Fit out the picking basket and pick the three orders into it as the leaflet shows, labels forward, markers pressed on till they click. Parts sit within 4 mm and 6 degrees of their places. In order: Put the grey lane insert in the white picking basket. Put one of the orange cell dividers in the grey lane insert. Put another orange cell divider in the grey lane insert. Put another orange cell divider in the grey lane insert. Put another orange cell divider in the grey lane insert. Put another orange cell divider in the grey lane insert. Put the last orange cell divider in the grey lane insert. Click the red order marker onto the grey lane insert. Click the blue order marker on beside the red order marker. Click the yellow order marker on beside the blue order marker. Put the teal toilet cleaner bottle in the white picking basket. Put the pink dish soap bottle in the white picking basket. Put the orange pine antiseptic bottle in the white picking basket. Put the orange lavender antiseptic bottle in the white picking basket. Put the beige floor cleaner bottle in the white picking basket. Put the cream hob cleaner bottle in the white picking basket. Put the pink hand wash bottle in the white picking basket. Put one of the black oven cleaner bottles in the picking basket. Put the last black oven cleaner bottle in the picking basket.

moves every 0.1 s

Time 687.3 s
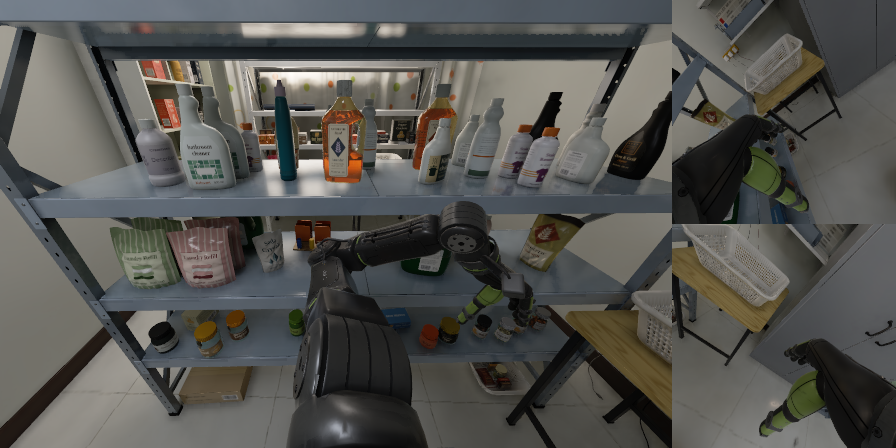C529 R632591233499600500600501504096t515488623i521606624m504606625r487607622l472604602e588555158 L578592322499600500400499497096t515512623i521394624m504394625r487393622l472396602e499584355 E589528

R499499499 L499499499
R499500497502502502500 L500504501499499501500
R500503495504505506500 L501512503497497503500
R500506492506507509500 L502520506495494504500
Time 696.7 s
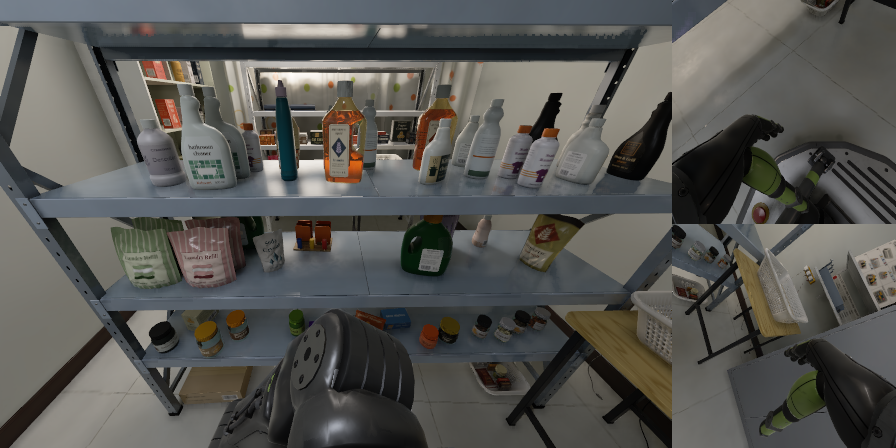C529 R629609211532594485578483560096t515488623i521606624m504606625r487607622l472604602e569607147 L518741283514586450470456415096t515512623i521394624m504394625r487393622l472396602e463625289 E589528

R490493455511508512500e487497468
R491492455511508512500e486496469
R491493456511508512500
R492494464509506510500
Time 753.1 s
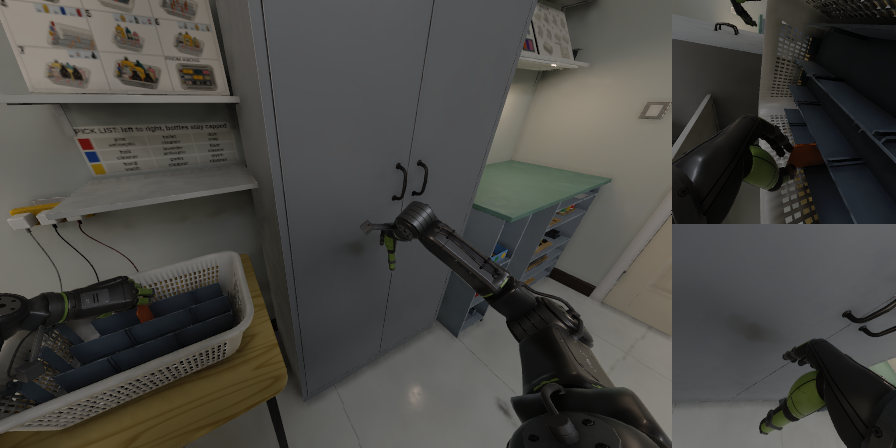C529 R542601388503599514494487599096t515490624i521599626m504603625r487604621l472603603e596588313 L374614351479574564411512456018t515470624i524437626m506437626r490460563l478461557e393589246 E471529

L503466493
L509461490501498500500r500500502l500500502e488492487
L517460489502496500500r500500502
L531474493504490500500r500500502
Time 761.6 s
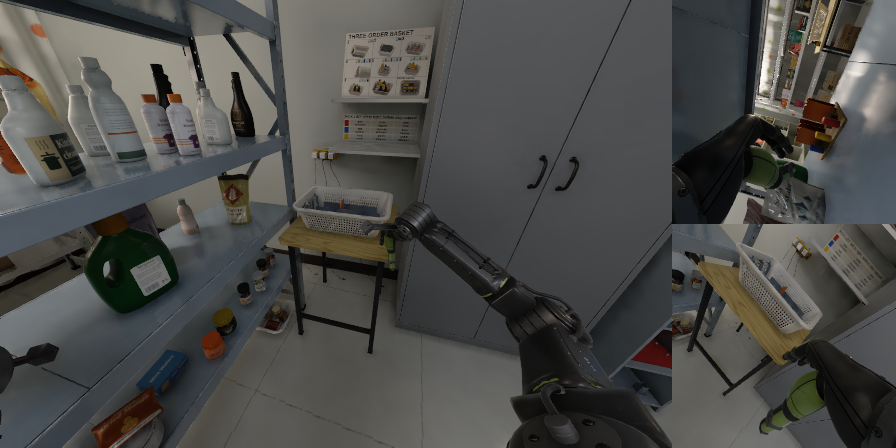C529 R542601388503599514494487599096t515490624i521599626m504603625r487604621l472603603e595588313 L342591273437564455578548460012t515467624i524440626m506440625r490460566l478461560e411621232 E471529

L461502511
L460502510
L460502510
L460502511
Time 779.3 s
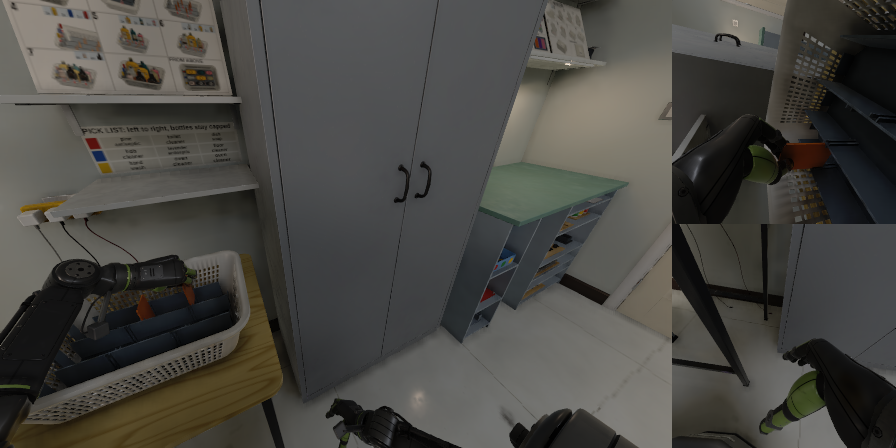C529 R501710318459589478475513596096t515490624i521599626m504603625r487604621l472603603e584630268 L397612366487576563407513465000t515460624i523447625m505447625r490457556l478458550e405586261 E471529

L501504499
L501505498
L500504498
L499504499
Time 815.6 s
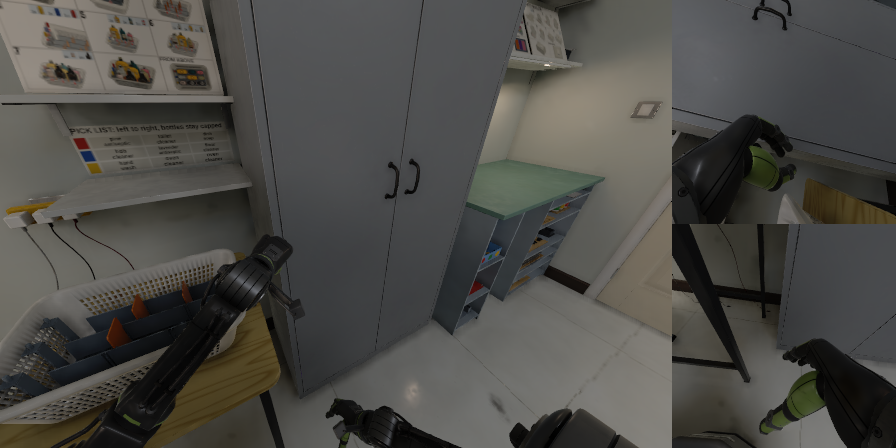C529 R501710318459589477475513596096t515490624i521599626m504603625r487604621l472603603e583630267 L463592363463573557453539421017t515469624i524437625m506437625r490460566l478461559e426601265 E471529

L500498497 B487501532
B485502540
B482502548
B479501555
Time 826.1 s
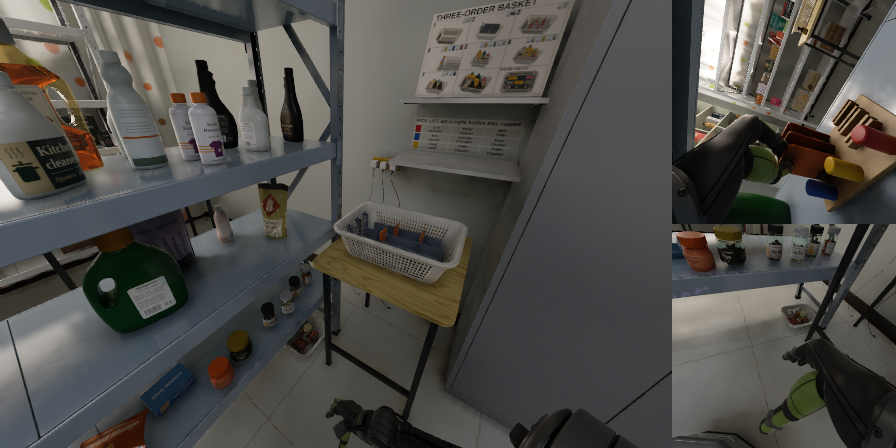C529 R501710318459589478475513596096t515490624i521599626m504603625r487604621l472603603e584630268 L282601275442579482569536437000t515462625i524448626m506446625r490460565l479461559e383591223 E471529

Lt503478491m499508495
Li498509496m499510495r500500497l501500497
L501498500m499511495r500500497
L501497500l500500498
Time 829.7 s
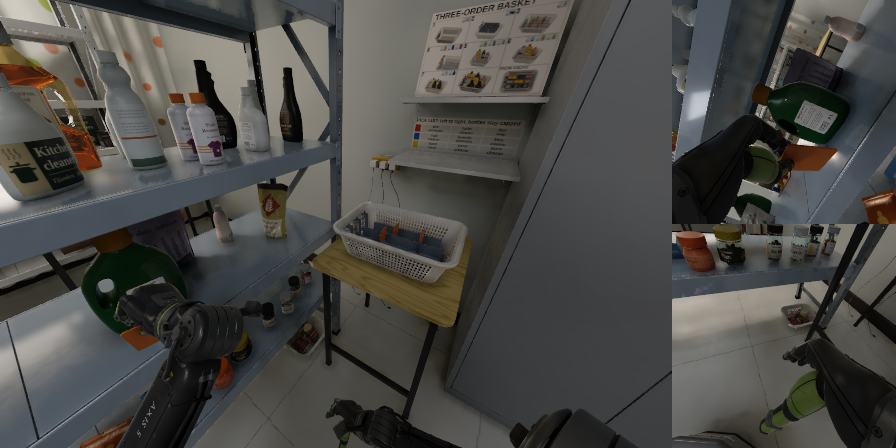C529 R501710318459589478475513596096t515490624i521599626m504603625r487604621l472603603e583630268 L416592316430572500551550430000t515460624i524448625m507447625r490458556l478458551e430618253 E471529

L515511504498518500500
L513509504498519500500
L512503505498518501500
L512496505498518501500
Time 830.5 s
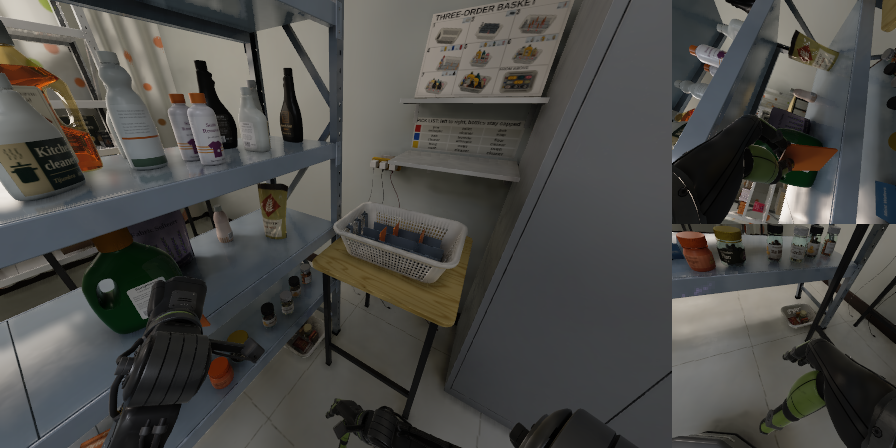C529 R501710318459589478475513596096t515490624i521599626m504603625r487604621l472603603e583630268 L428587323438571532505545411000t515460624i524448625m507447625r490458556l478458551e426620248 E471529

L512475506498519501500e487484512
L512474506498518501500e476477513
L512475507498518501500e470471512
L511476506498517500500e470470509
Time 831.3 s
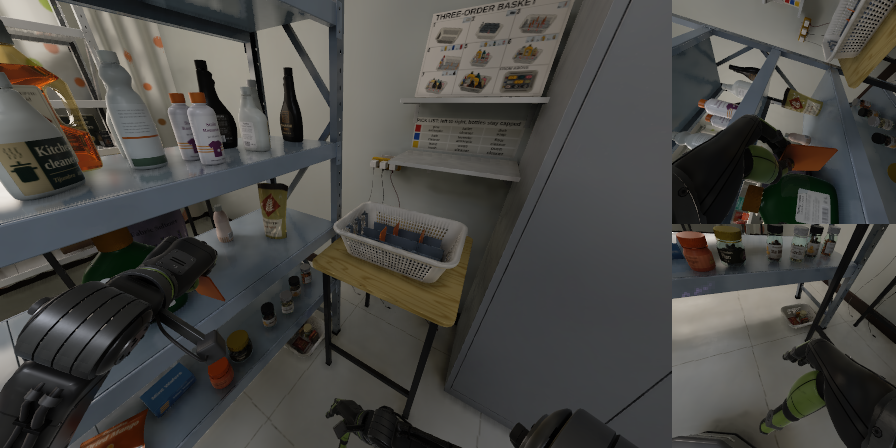C529 R501710318459589478475513596096t515490624i521599626m504603625r487604621l472603603e583630268 L437571328453572551467540414000t515460624i524448625m507447625r490458556l478458551e409600255 E471529

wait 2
L499499499
hold
L498500499
L497500499
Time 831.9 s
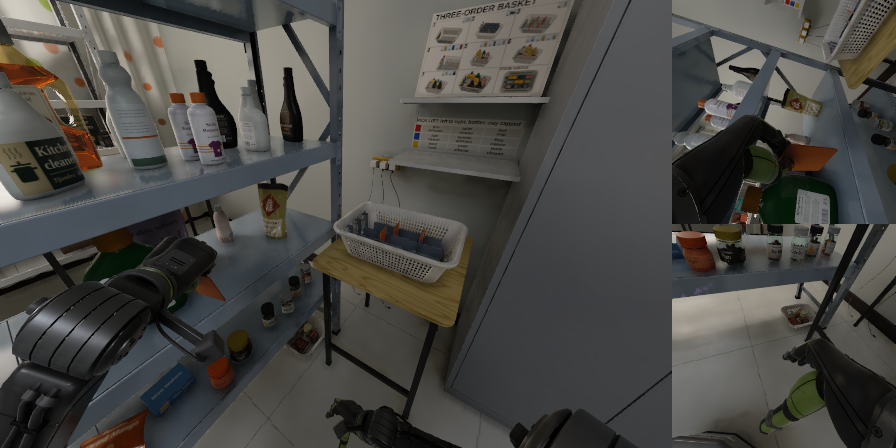C529 R501710318459589478475513596096t515490624i521599626m504603625r487604621l472603603e583630268 L437572328454572552467540415000t515460624i524448625m507447625r490458556l478458551e408601255 E471529

hold
hold
hold
B501499497
Lt503480492i497508497r500499499 B505498489
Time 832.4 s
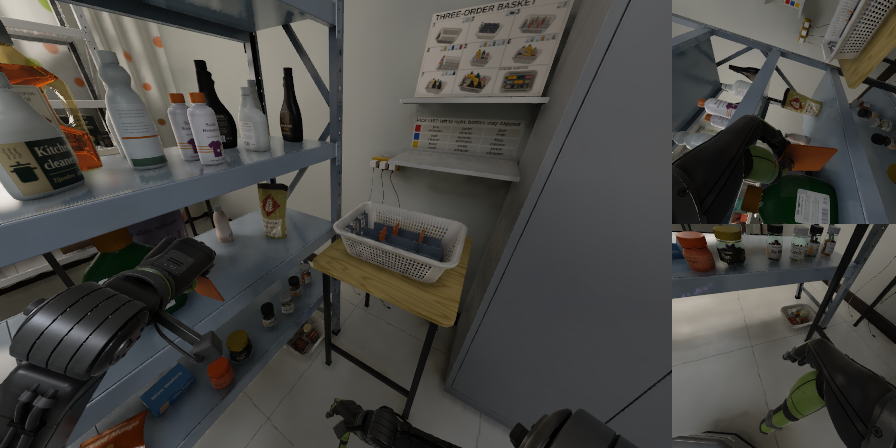C529 R501710318459589478475513596096t515490624i521599626m504603625r487604621l472603603e583630268 L437572328454572552467540415000t515460624i524448625m507447625r490458556l478458551e408601255 E471529

B509496478
B513494468
B516492459
B519490450
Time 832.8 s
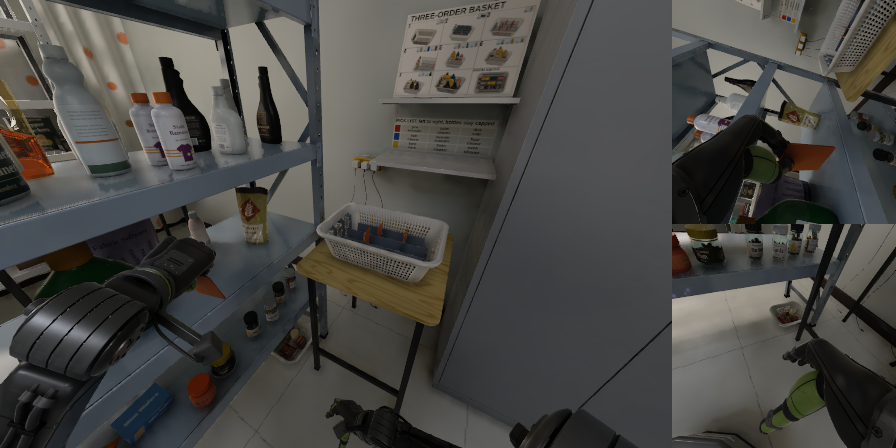C529 R501710318459589478475513596096t515490624i521599626m504603625r487604621l472603603e584630268 L437572328454572552467540415000t516460624i524447626m507447625r490457556l478458551e408601255 E471529

B522488442
B525487436
B527486431
B528485427
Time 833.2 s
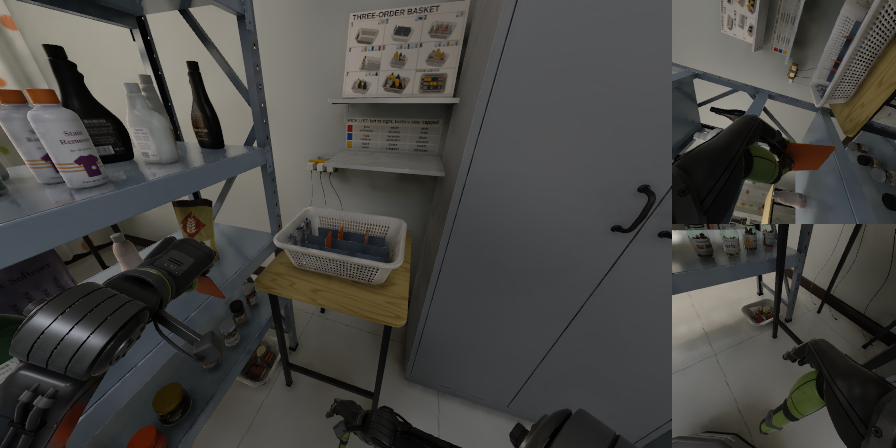C529 R501710318459589478475513596096t515490624i521599626m504603625r487604621l472603603e584630268 L437572328454572552467540415000t516460624i524447626m507447625r490457556l478458551e408601255 E471529

B530484423
B530484422
B530484420
B530484422
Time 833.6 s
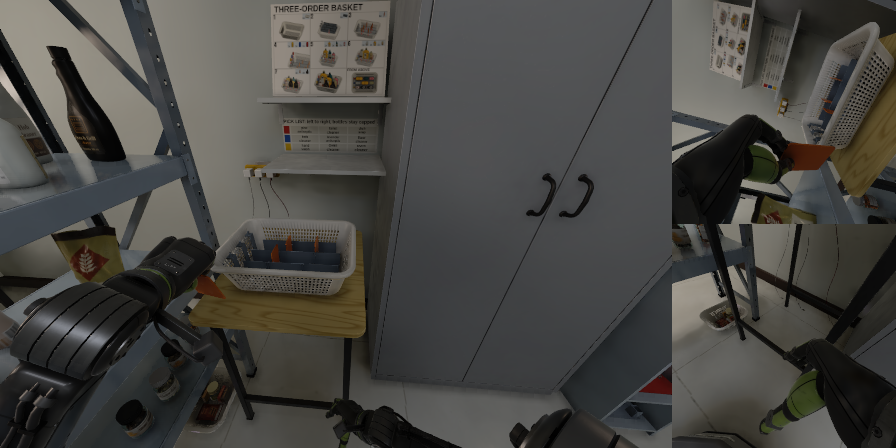C529 R501710318459589478475513596096t515490624i521599626m504603625r487604621l472603603e584630268 L437572328454572552467540415000t516460624i524447626m507447625r490457556l478458551e408601255 E471529

B529484424
B528485428
Lt502480491m498508496 B526487433
B524488438
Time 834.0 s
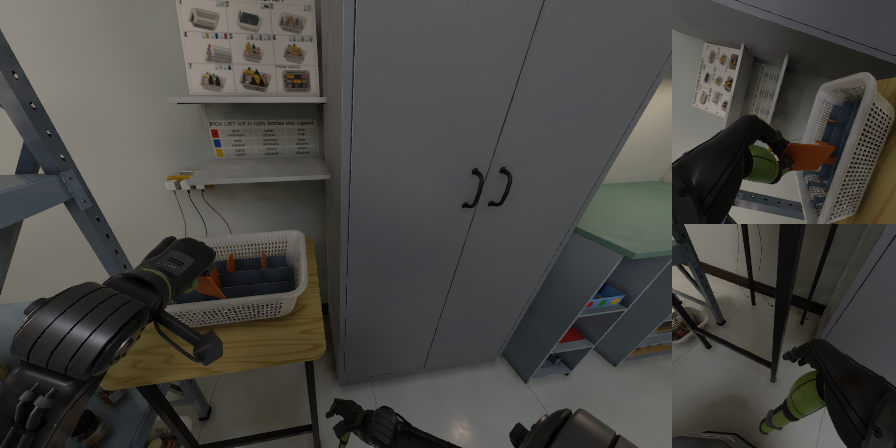C529 R501710318459589477475513596096t515490624i521599626m504603625r487604621l472603603e583630268 L437572328454572552467540414000t516460624i524447626m507447625r490457555l478458551e408601254 E471529

B522489444
B519490453
B515492461
B511495470
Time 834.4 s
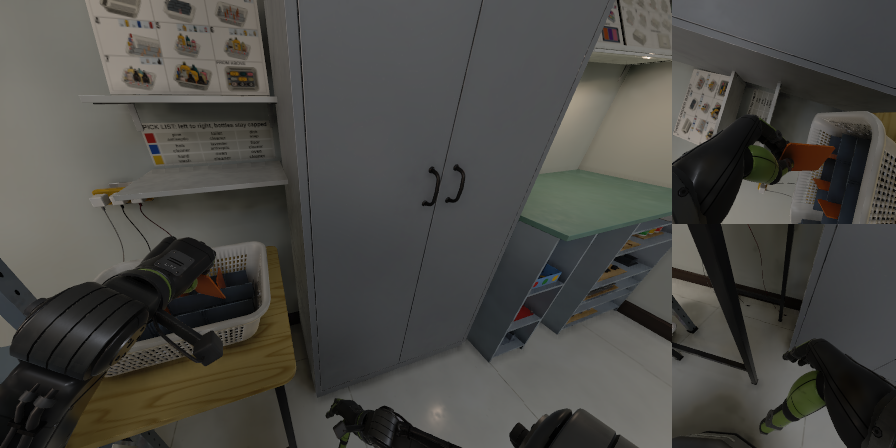C529 R501710318459589477475513596096t515490624i521599626m504603625r487604621l472603603e584630267 L437572328454572551467540414000t515460624i523447626m505447625r490457556l478458551e408601254 E471529

B508497480
B504498490
hold
Lt501480492i498510496m500507497
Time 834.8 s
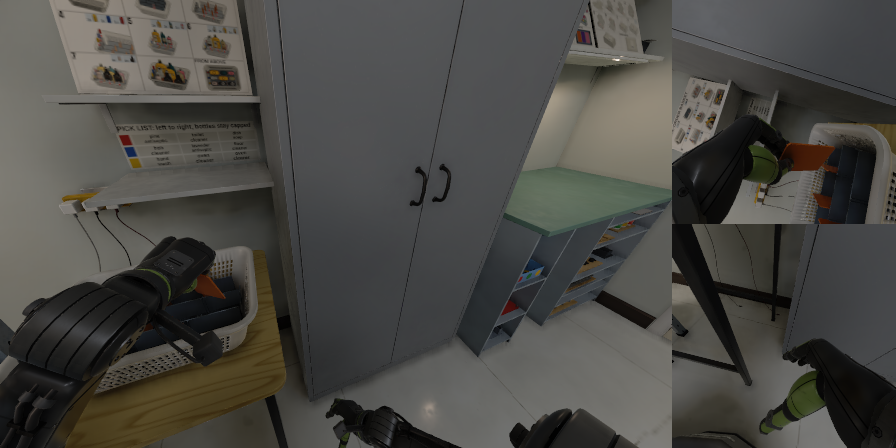C529 R501710318459589477475513596096t515490624i521599626m504603625r487604621l472603603e584630268 L437572328454572552467540414000t515460624i523447626m505447625r490457555l478458551e408601254 E471529

hold
hold
L499500500500501500500
L495500503499505501500
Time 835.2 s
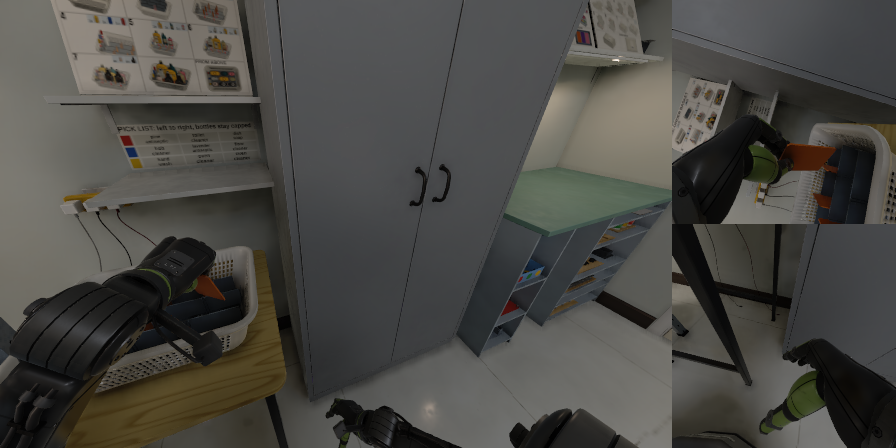C529 R501710318459589478475513596096t515490624i521599626m504603625r487604621l472603603e583630268 L437572328454572552467540415000t515460624i524447626m505447625r490457555l478458551e408601254 E471529

L489501506497509501500
L485502508496514502500
L483503510496517502500
L482503511496517502500
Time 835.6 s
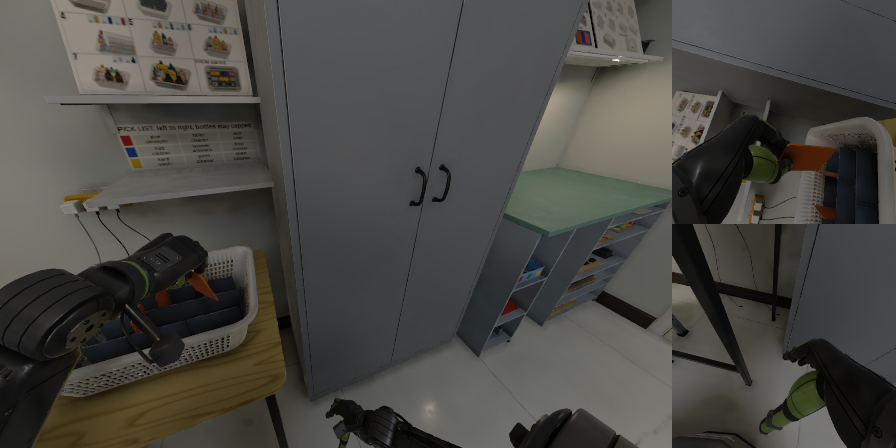C529 R501710318459589478475513596096t515490624i521599626m504603625r487604621l472603603e583630268 L431573332463574556449534421000t515460624i524447626m505447625r490457555l478458551e402599250 E471529

L482502512496517502500
L482502512495518502500
L482502511496518502500
L482502511496517502500
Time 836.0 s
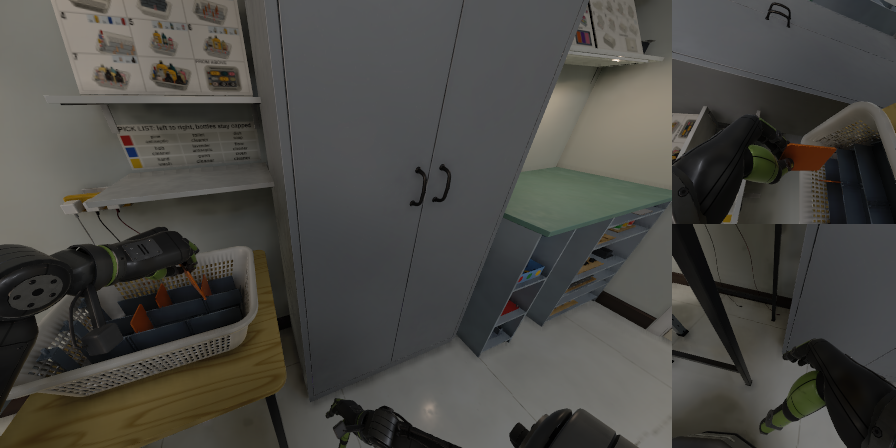C529 R501710318459589478475513596096t515490624i521599626m504603625r487604621l472603603e584630268 L424575338475577559429527435000t515460624i524447626m505447625r490457555l478458551e397595247 E471529

L483503512496517502500
L483503512496518503500
L483505513495517503500
L483511515495516502500
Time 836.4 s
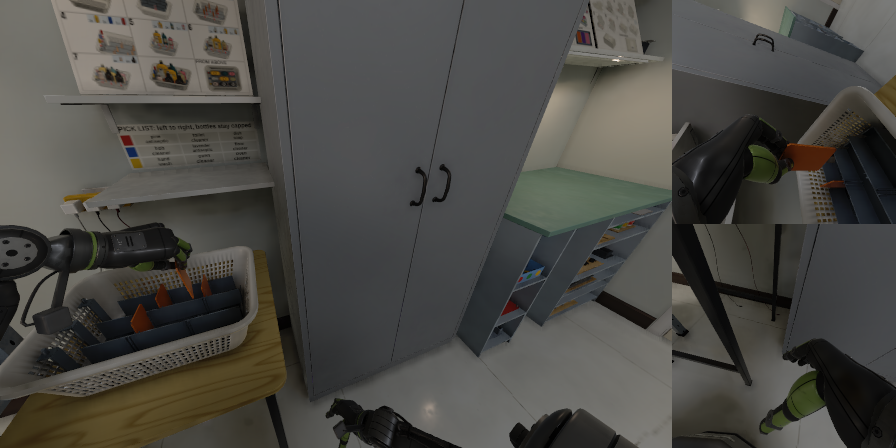C529 R501710318459589478475513596096t515490624i521599626m504603625r487604621l472603603e584630268 L417577344488581558413520454000t515460624i524447626m505447625r490457555l478458551e395588250 E471529

L484519517496514502500
L487525517498510502500
L490528515499505501500
L492531514500502501500
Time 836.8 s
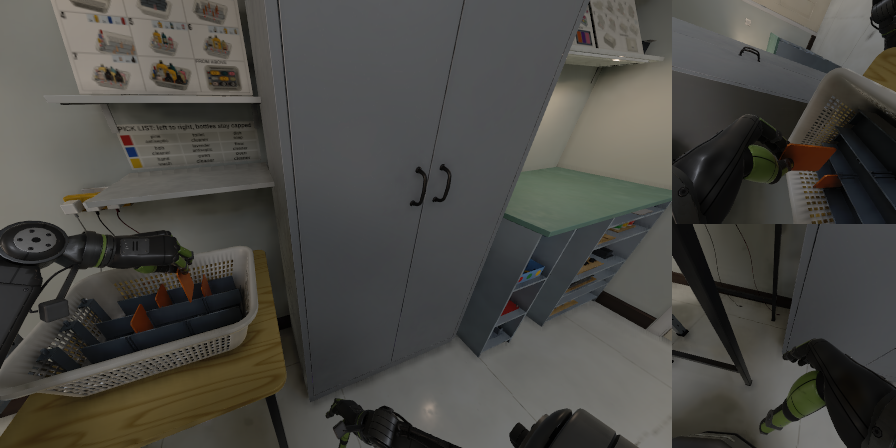C529 R501710318459589478475513596096t515490624i521599626m504603625r487604621l472603603e584630268 L411588351496583556407517468000t515460624i524447626m505447625r490457555l478458551e398585255 E471529

L494531513
L495528511
L496523510
L498513505
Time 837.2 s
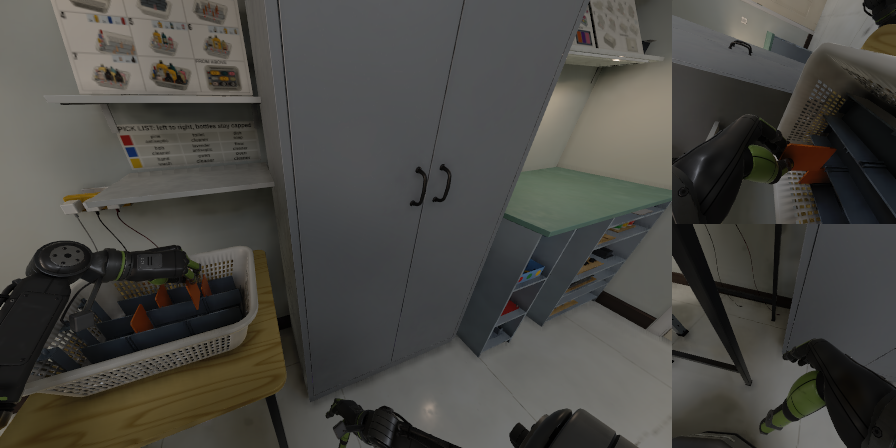C529 R501710318459589478475513596096t515490624i521599626m504603625r487604621l472603603e584630268 L409601357496583556406516469000t515460624i524447626m505447625r490457555l478458551e402587257 E471529

hold
L500499499
hold
L501499499
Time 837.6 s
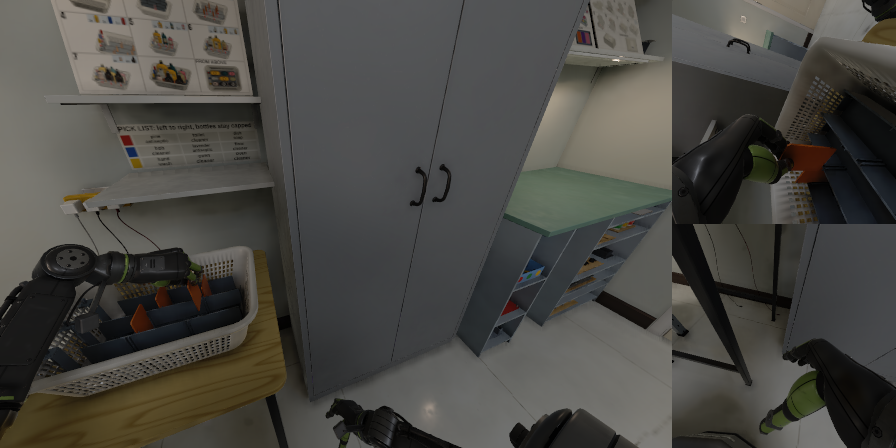C529 R501710318459589478475513596096t515490624i521599626m504603625r487604621l472603603e584630268 L409602357495583556406516468000t515460624i524447626m505447625r490457555l478458551e402588258 E471529

L502499498499502500500
L502501496498503501500
L502502497498502501500
L501503498499502500500
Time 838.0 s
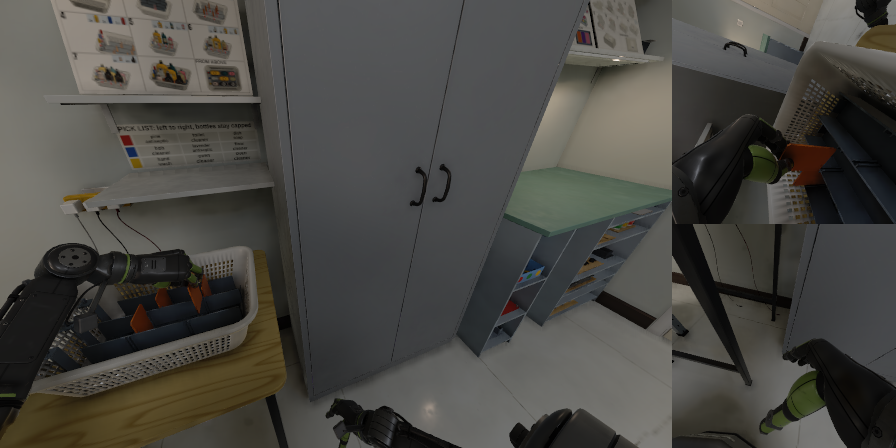C529 R501710318459589478475513596096t515490624i521599626m504603625r487604621l472603603e584630268 L409603357496584554405515471000t515460624i524447626m505447625r490457555l478458551e402587258 E471529

L501503498
L500504499
L500504499
L500504499
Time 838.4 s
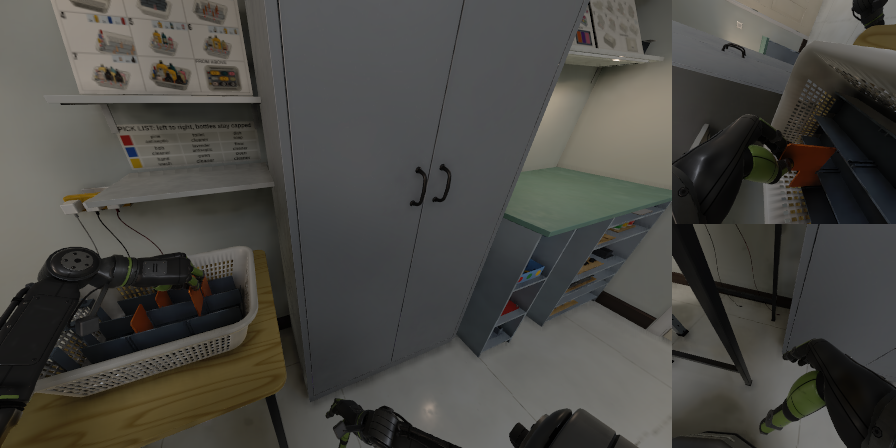C529 R501710318459589478475513596096t515490624i521599626m504603625r487604621l472603603e584630268 L410605356497584554405515472000t515460624i524447626m505447625r490457555l478458551e403588258 E471529

L500504499
L500505499
L500505499
L500504499
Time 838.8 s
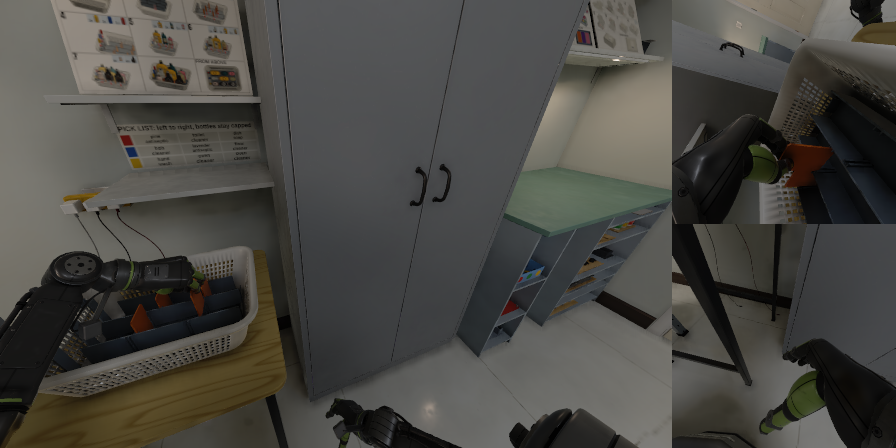C529 R501710318459589478475513596096t515490624i521599626m504603625r487604621l472603603e584630268 L409608356497584554405515472000t515460624i524447626m505447625r490457555l478458551e403589258 E471529

L500504499
L500504499
L500504499
L500504499
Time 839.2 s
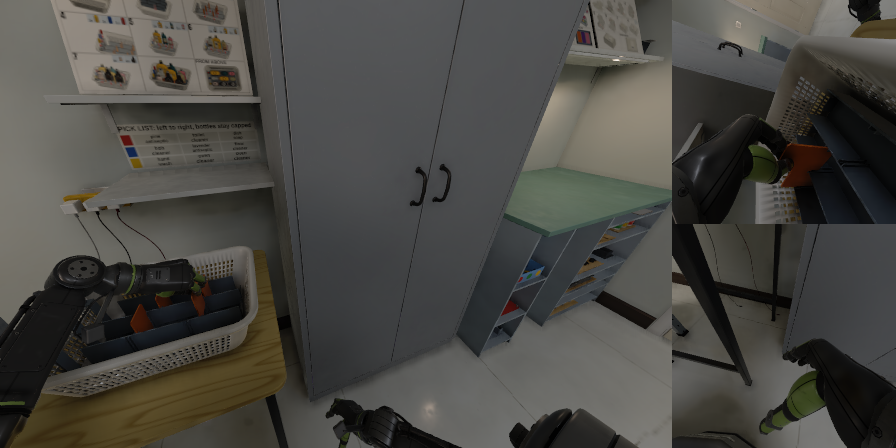C529 R501710318459589478475513596096t515490624i521599626m504603625r487604621l472603603e584630268 L409610356497584554405515472000t515460624i524447626m505447625r490457555l478458551e403590257 E471529

L500505499
L500505499
L500504499
L500504499
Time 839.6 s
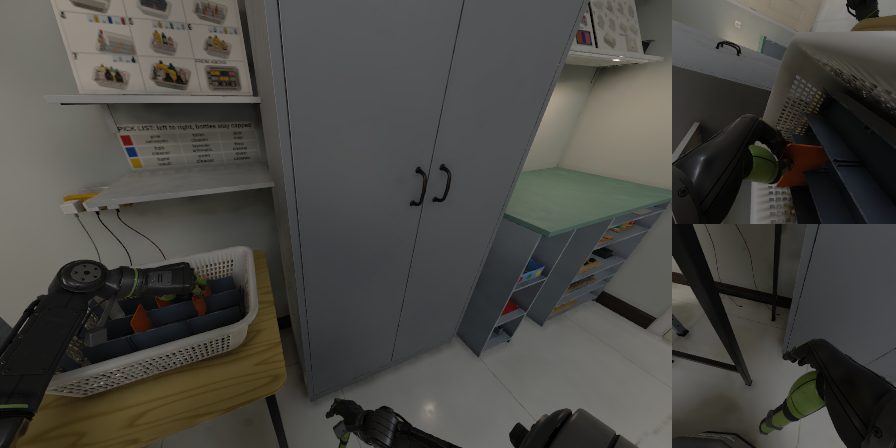C529 R501710318459589478475513596096t515490624i521599626m504603625r487604621l472603603e584630268 L409613356497584554405515472000t515460624i524447626m505447625r490457555l478458551e404591257 E471529

L501504499
L501504499
L500504499
L500504499
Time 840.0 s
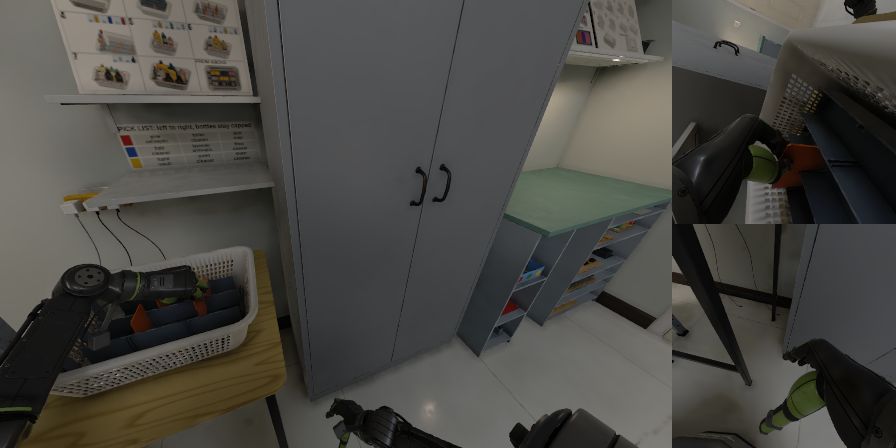C529 R501710318459589478475513596096t515490624i521599626m504603625r487604621l472603603e584630268 L410615356497584554405515472000t515460624i524447626m505447625r490457555l478458551e404592257 E471529

L500504499
L500504499
L500505499
L500505499
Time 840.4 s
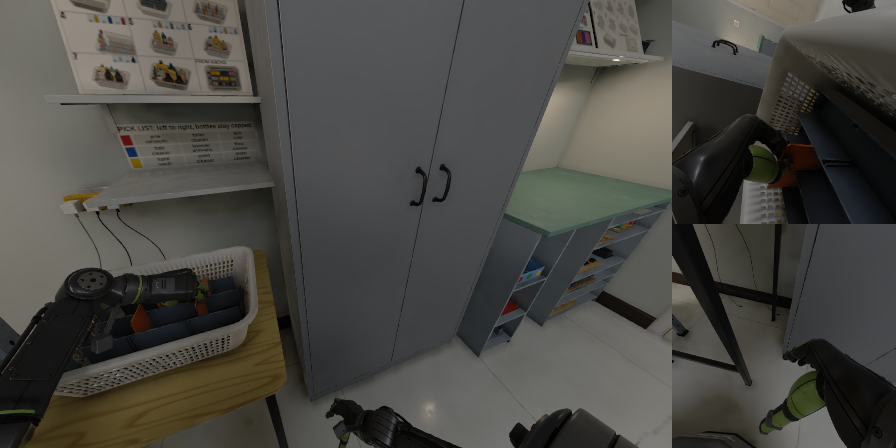C529 R501710318459589478475513596096t515490624i521599626m504603625r487604621l472603603e584630268 L410618357497584554405515472000t515460624i524447626m505447625r490457555l478458551e405593257 E471529

L500504499
L500503499
L500502499t500481492i497510496m500508496
hold
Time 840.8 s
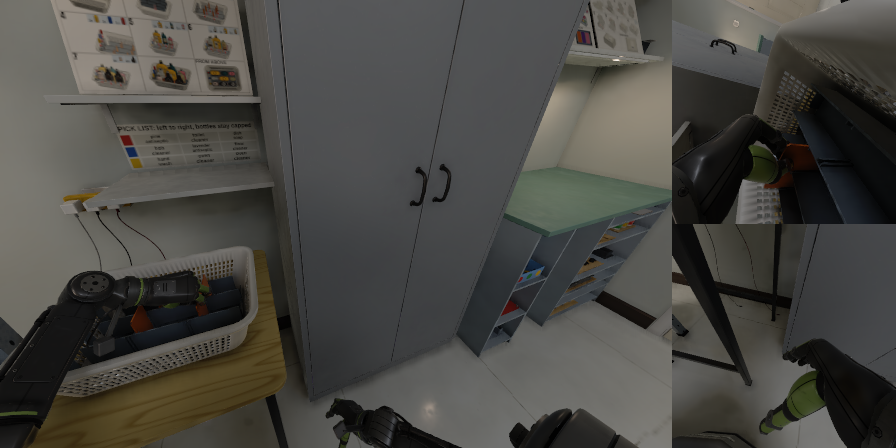C529 R501710318459589478475513596096t515490624i521599626m504603625r487604621l472603603e584630268 L410619357497584554405515472000t514460624i523447626m506447625r490457555l478458551e405594257 E471529

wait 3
L501499499
hold
hold
Lt501485494i499508497m500506497
Lt500495498i500503499m500502499
Lt500501500i500499500m500499500
Lt500503500i500497500m500497500
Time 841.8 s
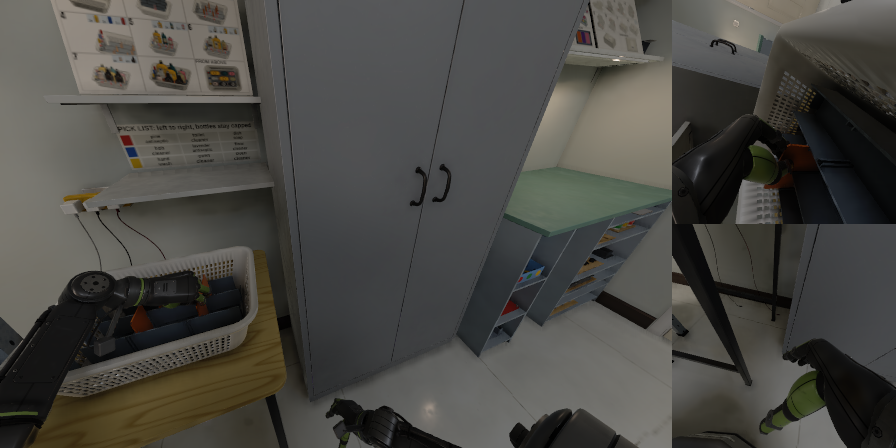C529 R501710318459589478475513596096t515490624i521599626m504603625r487604621l472603603e584630268 L410619357497584554405515472000t514461624i523447626m506446625r490457555l478458551e405594257 E471529

Lt500504500i500495500m500495500
Lt500509500i501489500m500491500r500501504l501502503
Lt501507500i500492500m500493500l500501503
Lt501504500r500502507l501502505
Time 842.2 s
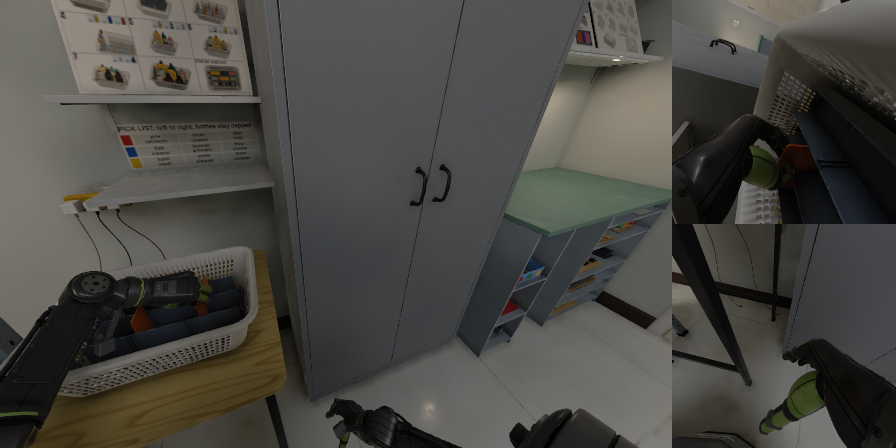C529 R501710318459589478475513596096t515490624i521599626m504603625r487604621l472603603e584630268 L410619357497584554405515472016t514469624i524437626m506438625r490458558l478459553e405594257 E471529

Lr500501503l500501503
Lr500500502
L500496499i500501500r500500502l500500502
L500488499
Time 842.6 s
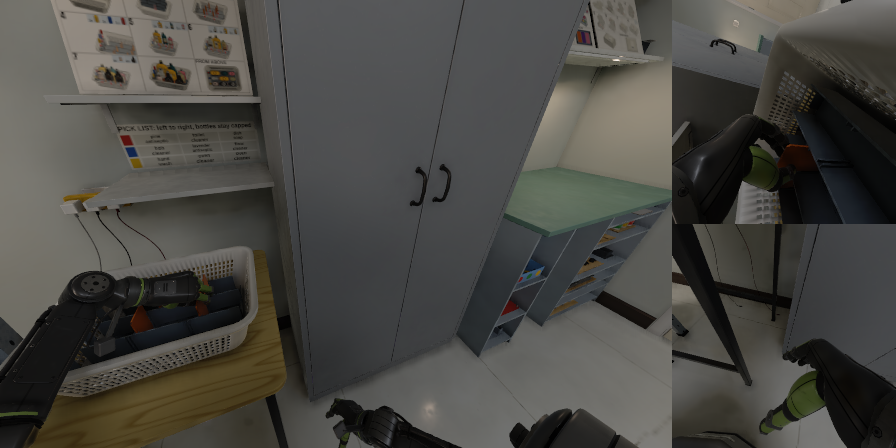C529 R501710318459589478475513596096t515490624i521599626m504603625r487604621l472603603e584630268 L410619357497584554405515472018t515470624i523437626m506437625r490459562l478460556e405594257 E471529

L501479499r500500502
L502472497r500500502l500500502
L502467494
L505460488499499499500r500500502
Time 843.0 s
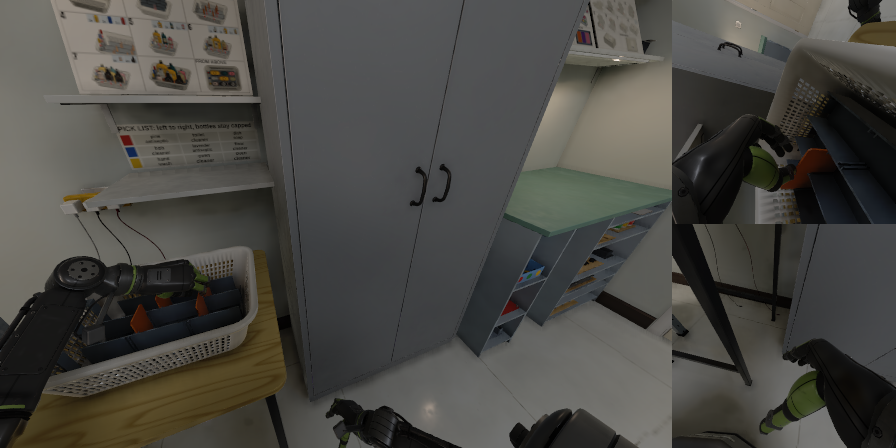C529 R501710318459589478475513596096t515490624i521599626m504603625r487604621l472603603e584630268 L410608355497584554405515472017t515470624i523438625m506437625r490459565l478460559e403590257 E471529

L510458483496499497500l501501501
L516470478492498494500
L522486475488497491500
L525499474486496489500
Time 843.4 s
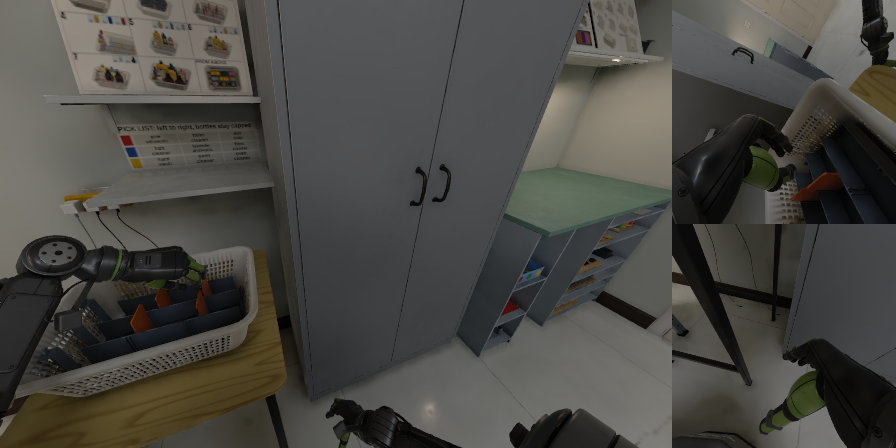C529 R501710318459589478475513596096t515490624i521599626m504603625r487604621l472603603e584630268 L417596346503590544408519467017t515470624i523438625m506437625r490459566l479461560e400589255 E471529

L524503475486496488500
L524505474485496488500
L524504474485496489500
L524505475486496489500
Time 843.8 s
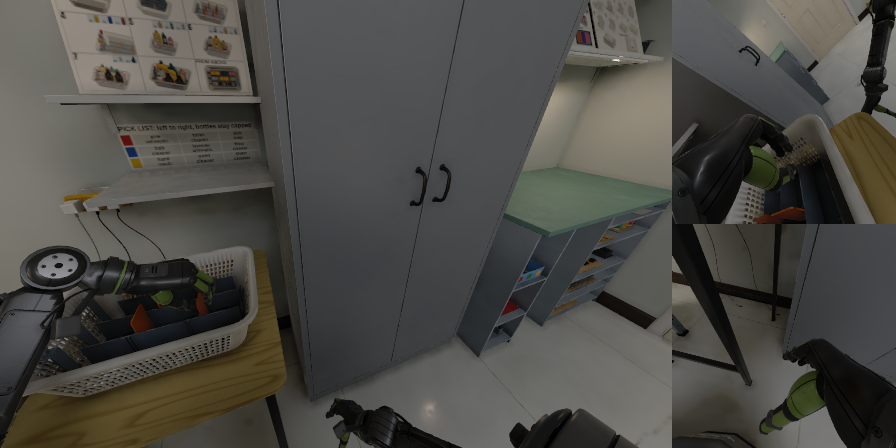C529 R501710318459589478475513596096t515490624i521599626m504603625r487604621l472603603e584630268 L429598334516596524414526456017t515470624i523438625m506437625r490459566l479461560e401595252 E471529

L524505475486496488500
L523505475485496488500
L523505475485496489500e501513489
L523506476486496489500
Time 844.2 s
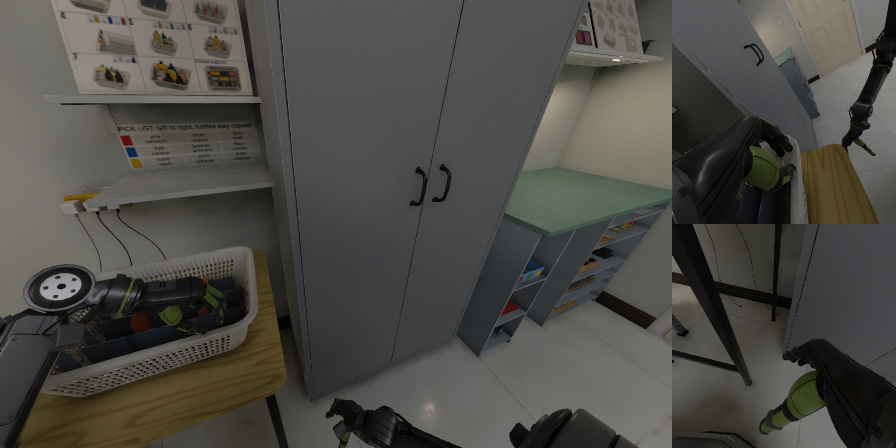C529 R501710318459589478475513596096t515490624i521599626m504603625r487604621l472603603e584630268 L440601323532595505422529444017t515470624i523438625m506437625r490459566l479461560e401601247 E471529

L523506475486496489500
L523506475486496489500
L524506475486496489500
L524506475486496488500
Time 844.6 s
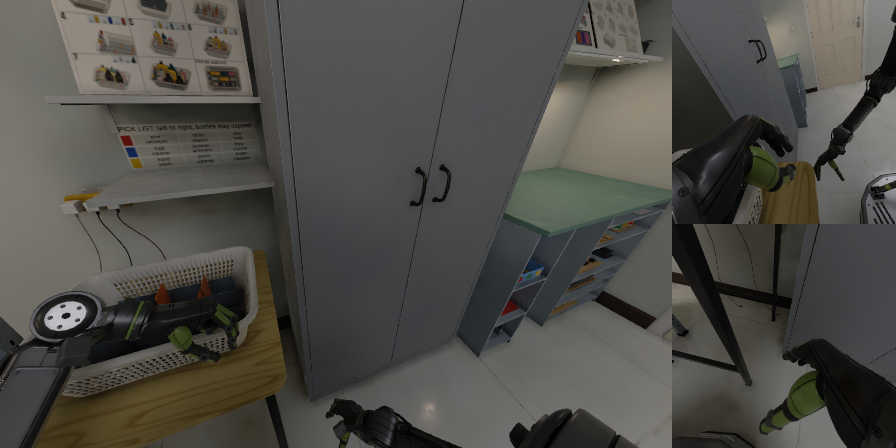C529 R501710318459589478475513596096t515490624i521599626m504603625r487604621l472603603e584630268 L451603311547587488431528433017t515470624i523438625m506437625r490459566l479461560e403609241 E471529

L524506474485496488500
L523506475485496489500
R500498500 L523507475486496489500
R500491502500497500500 L523508474486496489500
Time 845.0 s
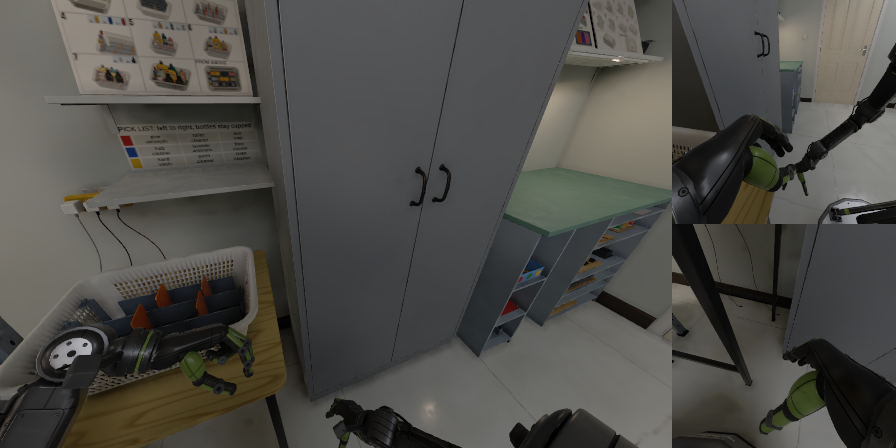C529 R501710318459589478475513596096t515490624i521599626m504603625r487604621l472603603e584630268 L462606300563573473440523423017t515470624i523438625m506437625r490459566l479461560e407617233 E471529

R500483504501495500500 L523507474486496489500
R498477504501493500500 L523508475486496489500
R494473501501491500500 L523510474486495489500
R489473494501491500500 L521515471485494490500
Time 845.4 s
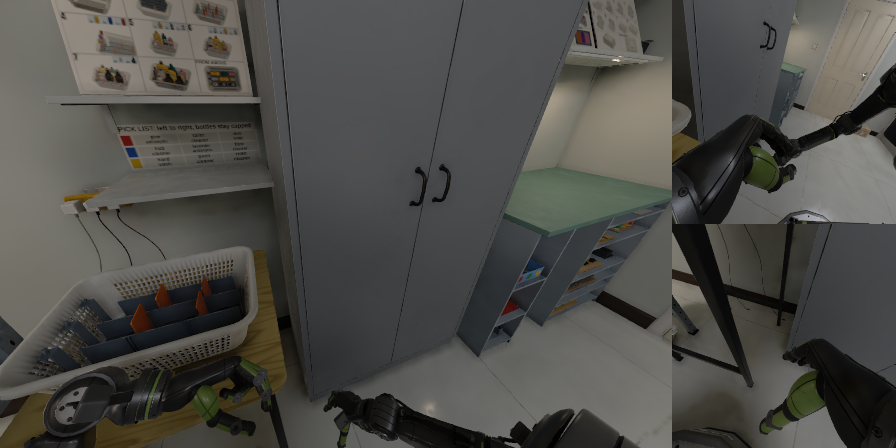C529 R500701319462589475465511593096t515490624i521598626m504603625r487604621l472603603e588626275 L473609288576555464449515415017t515470624i523438625m506437625r490459566l479461560e411625221 E471529

R484477486501493500500 L517521469485493493500
R480481481500494500500 L511530468486491496500
R478484478500495500500 L506537468487489499500
R479485478501496500500 L500541470489488503500
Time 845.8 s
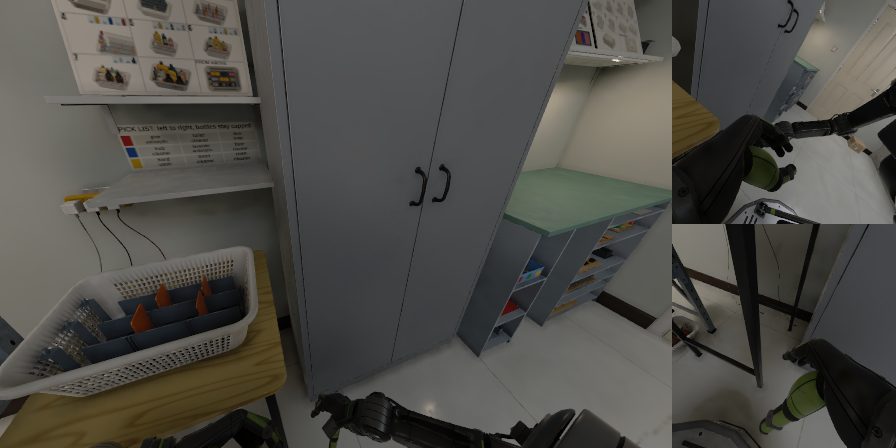C529 R492692312465589472456510589096t515490624i521599626m504603625r487604621l472603603e588626275 L479621274584541465463499407017t515470624i523438625m506437625r490459566l479461560e415630200 E471529

R479486478500496500500 L496545472490488505500e507496448
R478486479500496500500 L493546475490489507500e507493453
R478486478500496500500 L492546476491489508500e506490457
R478486478500496500500 L491546476491489508500e507488459
